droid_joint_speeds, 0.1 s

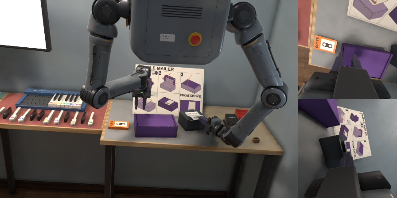R joints -19 36 -50 71 47 41 -45, 311 -260 89, 91 42 -3, 3 1 100, 0. L joints -3 11 -43 105 27 -87 17, 362 73 128, 17 0 -98, 1 -100 0, 30. Torso joints 687. Base. Camera -1094 212 835, 90 -11 -41, -9 -99 8

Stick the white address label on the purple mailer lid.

[-0.04, 0.22, -0.04, 0.39, -0.01, -0.23, -0.08, 1.00, 0.00, 0.00, 0.01, 0.00, 0.00, 0.00, -0.01, 0.68, 0.000, 0.000, 0.000, 0.00]
